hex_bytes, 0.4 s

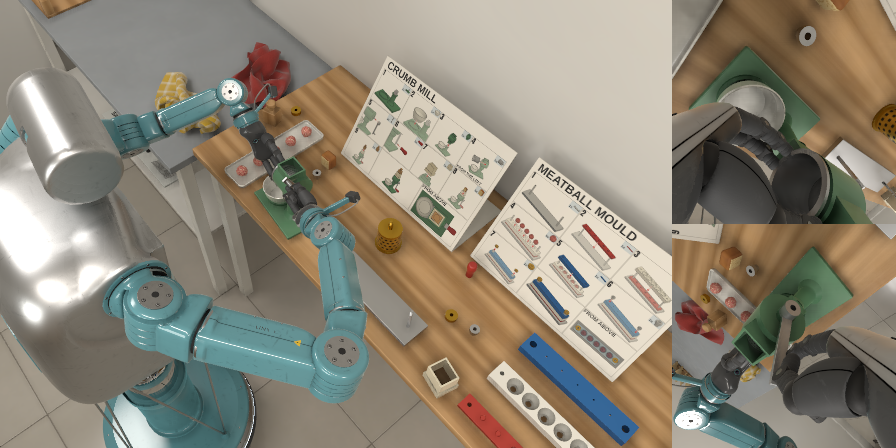R -102 1043 825, -57 -24 79, -7 97 24, 0, tips 32 78 94, 27 111 121, 5 40 64. L -120 1149 941, 55 0 -84, -1 -100 -1, 61, tips 16 -10 124, 24 -86 126, 4 -85 126. Base. Camera 2150, 1 83 56, 100 -1 0

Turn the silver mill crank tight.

79A85C7F5800800800FFF80080080081A7F37F980080080080080080080080080085F80184981280B7D88058007DF804800800800
